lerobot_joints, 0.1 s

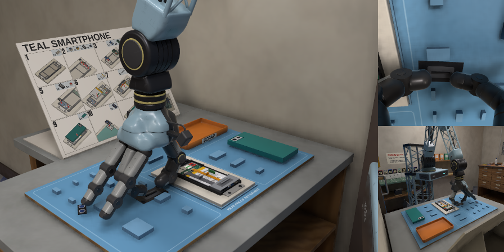R joints 33 34 9 122 -7 25 -84, 553 -228 883, 1 3 -100, 43 90 3, 24, tips 0 -25 157, 30 125 157, 0 22 160, -30 125 157. Torso joints 527. Camera 226 430 1308, 32 -87 -37, -94 -35 0
{"j1.pos": 33.2, "j2.pos": 33.7, "j3.pos": 8.8, "j4.pos": 121.9, "j5.pos": -7.0, "j6.pos": 24.9, "j7.pos": -84.0, "grip.pos": 16, "thumb_x.pos": 0.0, "thumb_y.pos": -24.8, "thumb_z.pos": 157.4, "index_x.pos": 30.3, "index_y.pos": 124.7, "index_z.pos": 157.0, "middle_x.pos": 0.0, "middle_y.pos": 22.2, "middle_z.pos": 159.9, "ring_x.pos": -30.3, "ring_y.pos": 124.8, "ring_z.pos": 157.0, "t1.pos": 527.1}

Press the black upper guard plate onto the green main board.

{"j1.pos": 33.2, "j2.pos": 34.1, "j3.pos": 8.8, "j4.pos": 121.8, "j5.pos": -7.0, "j6.pos": 24.5, "j7.pos": -84.0, "grip.pos": 15, "thumb_x.pos": 0.0, "thumb_y.pos": -24.7, "thumb_z.pos": 157.5, "index_x.pos": 30.3, "index_y.pos": 124.7, "index_z.pos": 157.2, "middle_x.pos": 0.0, "middle_y.pos": 22.2, "middle_z.pos": 159.3, "ring_x.pos": -30.3, "ring_y.pos": 124.8, "ring_z.pos": 157.2, "t1.pos": 527.0}
